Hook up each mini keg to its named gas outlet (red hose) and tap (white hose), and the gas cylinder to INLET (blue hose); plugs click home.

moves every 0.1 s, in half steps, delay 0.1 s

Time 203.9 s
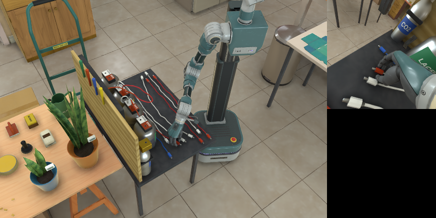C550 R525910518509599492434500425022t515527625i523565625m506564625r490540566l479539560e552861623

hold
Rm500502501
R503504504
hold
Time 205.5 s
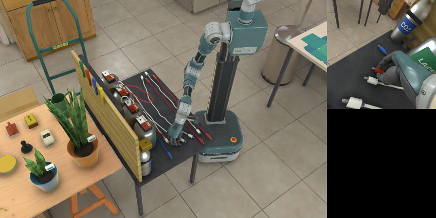C550 R525910518509599491435499424011t515534623i523559625m506561624r490540562l479539556e553861623

Rr500500497l500500498
hold
Rr500501497l500500498
R503510506t503528488i497484494m499488496l500501498
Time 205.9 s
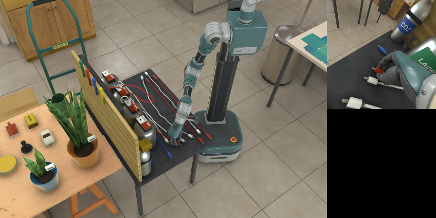C550 R525910518509599491434499424011t515534623i524559625m506561624r490540559l479539554e552861623

R503502504t503525489i497486494m500489496
R502494502t503524491i497487495m500490497r499501499l500501499
R502486500t503522491l500501499
R502478500t503521492i498488495m499490496r500501499
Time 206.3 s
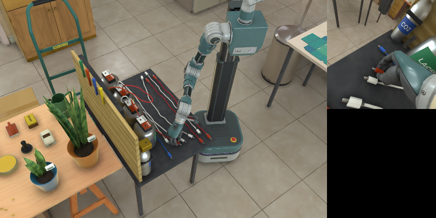C550 R525910518509599492434500425011t515534624i524559625m507561625r490541557l479541552e552861623

R502480502r500501499l500501499
Rt502520492m499491496
Rt502520493i498489496r500501499
hold
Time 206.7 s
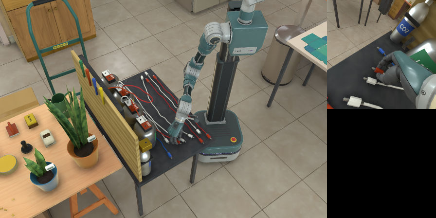C550 R525907518510599492434500425011t515534624i524559625m506561625r490542556l478542551e552861623

R500492500500502500500t502519493
R494452501496512499500m500492497
R488410500492524499500
R480388501488530498500
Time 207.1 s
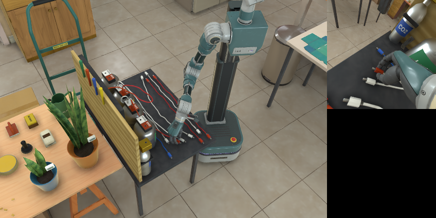C550 R525903518510599491432500427011t515533624i524559625m506561625r490543556l478542551e552861623

R472386504488534498500
R463390510486536498500e502502475
R457394513486536498500
R452396519486534498500
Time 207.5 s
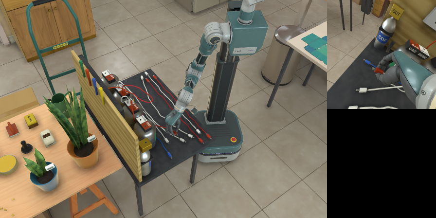C550 R518877519507597478415494448011t515533624i524559625m507561625r490543556l478542551e555862617

R449398524486534498500
R446402529484534500500
R444406531484534500500
R441410537484534500500e475492469
